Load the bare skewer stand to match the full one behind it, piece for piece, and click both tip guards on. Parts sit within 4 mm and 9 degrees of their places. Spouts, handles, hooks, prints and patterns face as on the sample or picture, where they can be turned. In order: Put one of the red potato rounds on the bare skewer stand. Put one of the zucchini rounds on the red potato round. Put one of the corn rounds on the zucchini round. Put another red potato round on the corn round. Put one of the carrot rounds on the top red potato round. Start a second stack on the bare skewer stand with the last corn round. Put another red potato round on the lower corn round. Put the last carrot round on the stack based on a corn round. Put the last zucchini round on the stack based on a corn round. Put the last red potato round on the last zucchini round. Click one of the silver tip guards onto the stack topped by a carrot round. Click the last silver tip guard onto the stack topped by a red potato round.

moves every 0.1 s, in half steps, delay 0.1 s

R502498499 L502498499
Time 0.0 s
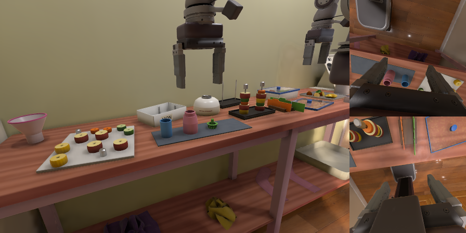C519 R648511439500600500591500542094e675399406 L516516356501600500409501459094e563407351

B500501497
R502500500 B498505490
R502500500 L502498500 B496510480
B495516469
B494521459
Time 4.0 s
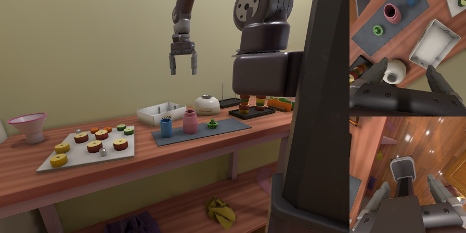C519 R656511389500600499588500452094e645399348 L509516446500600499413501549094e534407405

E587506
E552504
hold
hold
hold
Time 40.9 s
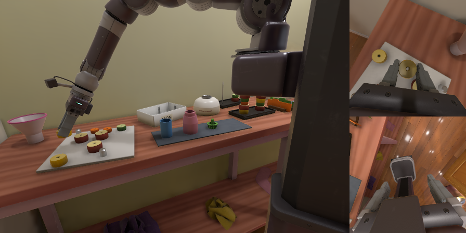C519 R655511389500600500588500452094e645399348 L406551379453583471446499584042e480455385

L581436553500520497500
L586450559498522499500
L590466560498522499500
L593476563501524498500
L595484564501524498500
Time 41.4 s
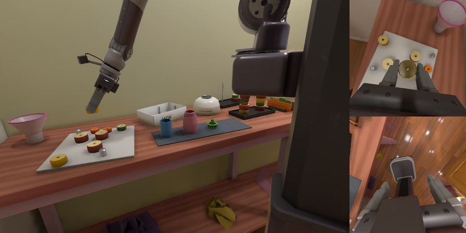C519 R655511389500600500588500452094e645399348 L428537394448583480464500593042e494433391

L596488565500526500500
L596490565498526499500
L596490565500528497500
L596490565501528498500e556478520
L595490567501528498500
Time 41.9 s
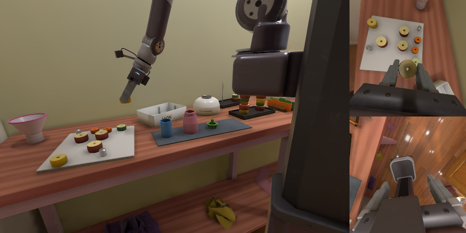C519 R655511389500600499588500452094e645399348 L452534411445583493487500599042e511425396

L595490567501530498500
L596492565500530497500
L596490565501530498500
L596490565501530498500
L596488565500530500500
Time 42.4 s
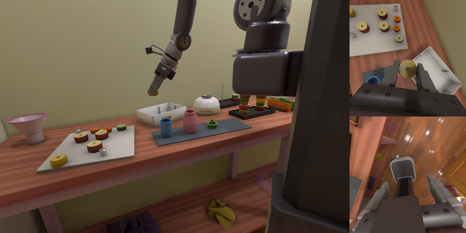C519 R655511389500600499588500452094e645399349 L477531429445583507513500599042e527420401

L596490565500530500500
L597490568501532498500
L597488568500532497500
L596488565500532497500
L596488565501530498500
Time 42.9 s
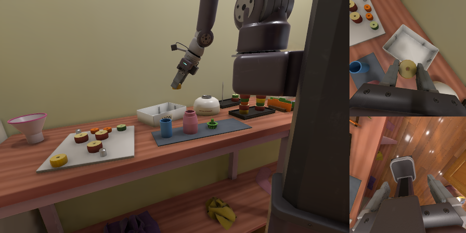C519 R656511389500600499588500452094e645399349 L502529446449584521539501592042e541417405

L596488565501530498500
L598488567501530498500
L598488567501530498500
L599488565500530500500
L598488564500530500500
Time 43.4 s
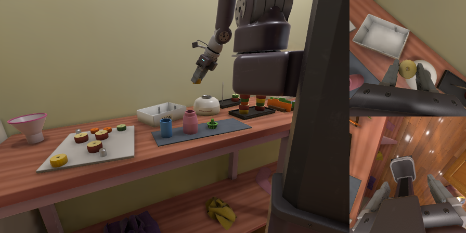C519 R656511389500600499588500452094e645399349 L528526463457584534562500578042e553416411

L596488565501530498500
L596488565501528498500
L598490564501528498500
L599494565501528498500
L599498565501526498500
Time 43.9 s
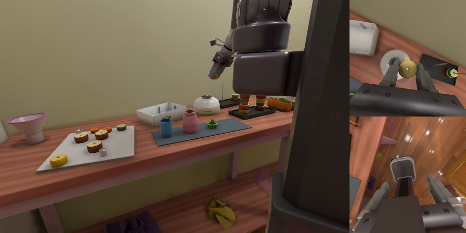C519 R656511389500600500588500452094e645399349 L553524480467584544580500560042e564416417

L598500564500524500500
L598502564500524500500
L598504564501524498500
L598504564501524498500
L596504562501520498500
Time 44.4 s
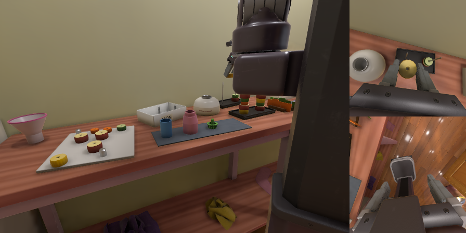C519 R656511389500600500588500452094e645399348 L578525497477584549591501542042e575423425

L590504557501516498500
L573504546501510498500
L553502533
L527500517
hold
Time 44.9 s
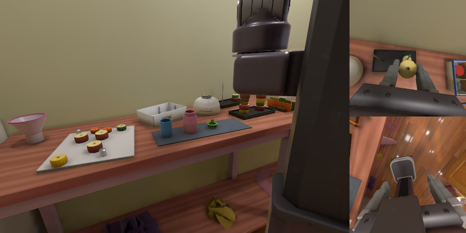C519 R656511389500600499588500452094e645399348 L597527509482584551594500534042e584432431

hold
hold
L500498497
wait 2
L497498497
hold
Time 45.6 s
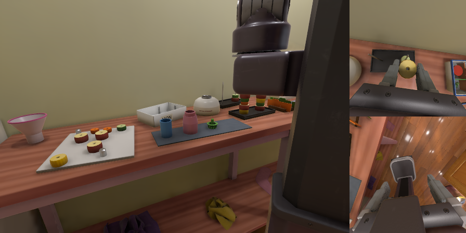C519 R656511389500600499588500452094e645399348 L597527510482584551594500533042e585433431

hold
hold
L494498513
L488500531
L484502541
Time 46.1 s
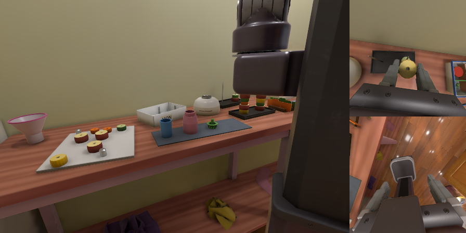C519 R656511389500600500588500452094e645399348 L596527512482584551594500533042e584434432

L484504539
L490510522
L495514509
L500518500
L501518498
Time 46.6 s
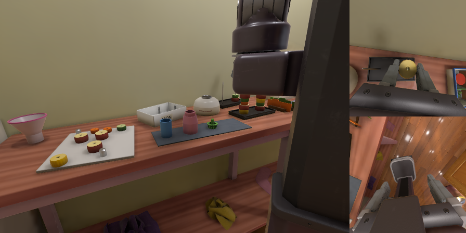C519 R656511389500600499588500452094e645399348 L594530519482584551594500533042e583440437

L500524497
L498532499
L498552496
L500574497
L498590499
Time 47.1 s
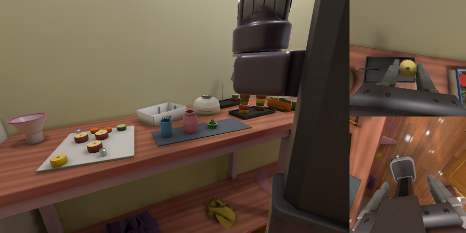C519 R656511388500600500588500452094e645399349 L594536519482583553594499533042e583444438

L498592499
L498584499
L500576497
L500566497
L498556499
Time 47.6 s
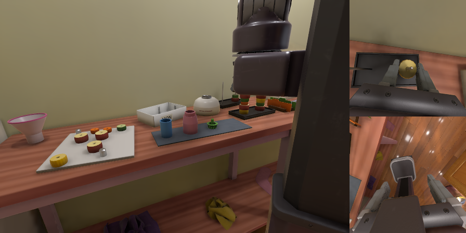C519 R656511388500600500588500452094e645399349 L594552519482583553594500534042e585457441

L498530499
L500508497
L500502497
hold
hold
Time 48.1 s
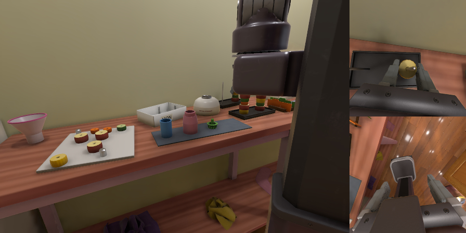C519 R656511389500600499588500452094e645399349 L594555519482584552594500533042e585459441

L500502497500502500520
hold
hold
hold
L498494496
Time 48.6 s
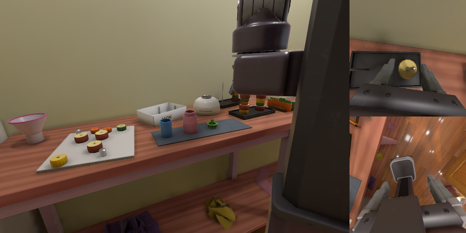C519 R656511389500600499588500452094e645399348 L594556519482584552595500532062e585459442

L502478491
L504456485
L506428477
L510406469500498500500
L511394465
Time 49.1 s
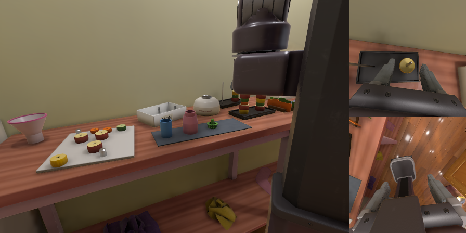C519 R656511389500600499588500452094e645399348 L595545516482584552595500533062e585451439

L507394462500496500500
L486406450499488502500
L464424440497480500500
L437460431497474500500
L417492428500472500500
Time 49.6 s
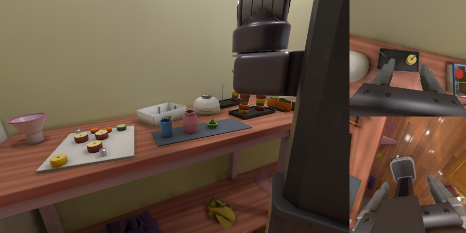C519 R656511389500600499588500452094e645399348 L591521504477584550591499542062e583428428

L407508427500472500500
L406510426499472502500
L406510426499470502500
L407510424499468502500
L407512424499468502500
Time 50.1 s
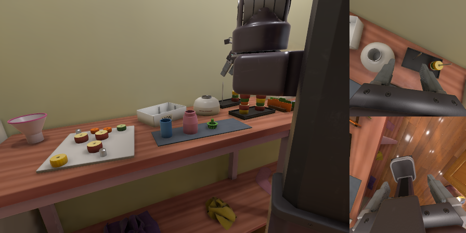C519 R656511389500600499588500452094e645399348 L567523485466584543577499564062e574419421

Re500502500 L407512424499466502500e468486492
L405512426499466502500
L405510426499466502500
L407510424499466502500
L408510423500464500500
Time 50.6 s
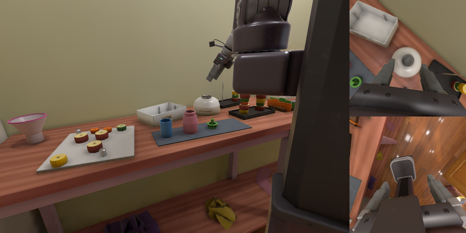C519 R656511389500600499588500452094e645399348 L546526469455584532558500582062e565416417

L408510423500464500500
L408510423499464502500
L407510424499464502500
L410510424499464502500
L408510423499462502500
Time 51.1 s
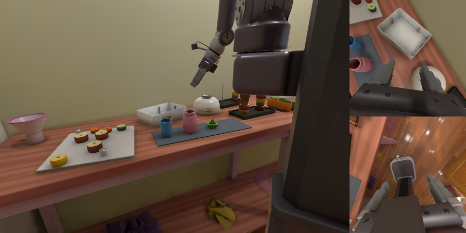C519 R656511389500600499588500452094e645399348 L519529448448584515526499596062e553415414

L408510423499462502500
L410510424499464502500
L411508423499464502500
L411508423500464503500
L411508423500466503500
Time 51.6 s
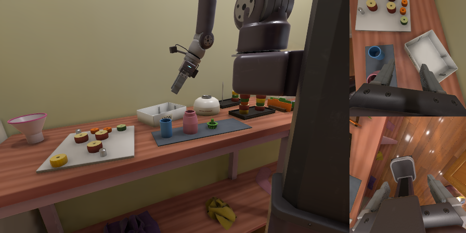C519 R656511389500600499588500452094e645399348 L496532428446584497494500600062e538417410

L411508423499466502500
L410508424499466502500
L411508425499466502500
L412508424499468502500
L412508424499468502500
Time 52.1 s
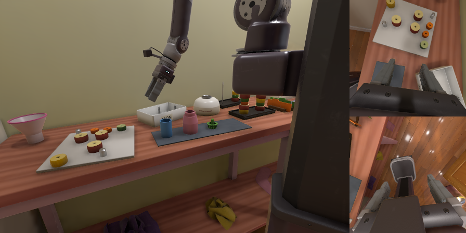C519 R655511389500600500588500452094e645399348 L472535409450584481464500593062e521421404

L412510424499470502500
L414516425499470502500
L417524428500470503500
L420534430500472503500
L420542433499474502500
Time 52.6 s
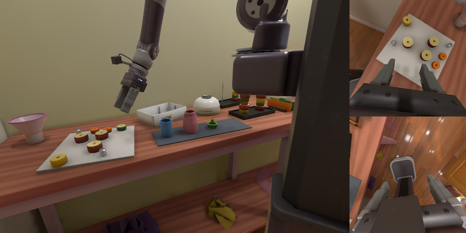C519 R655511389500600500588500452094e645399348 L451539393456584469442500582062e504428396

L425552437499476502500
L434556444499480502500
L450550457499488502500
L466538469500494503500
L483518483
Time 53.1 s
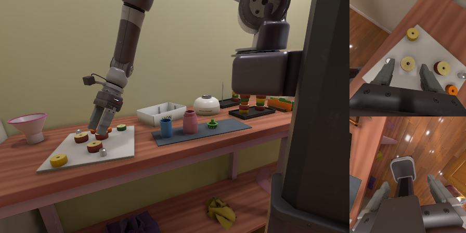C519 R655511389500600500588500452094e645399348 L432554377463584460427501569062e489444390

L495504493
hold
hold
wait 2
L502498501
L503498503
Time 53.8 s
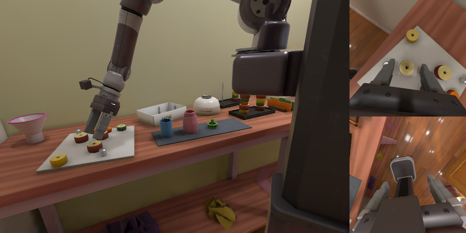C519 R655511389500600500588500452094e645399348 L431556376462584460427500568062e487447389

hold
hold
hold
L498512496
L495526493
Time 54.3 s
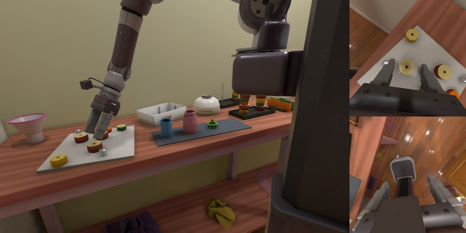C519 R655511389500600500588500452094e645399348 L431556376462584460427500568062e487447389

L495532493
L498534496
L500532497
L501526498
L503514500
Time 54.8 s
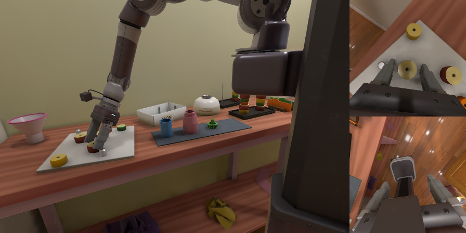C519 R655511389500600500588500452094e645399348 L430565375463584460427500568062e485455389

hold
hold
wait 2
L501500498500500500460
L501500498500500500460
L503498500500500500460
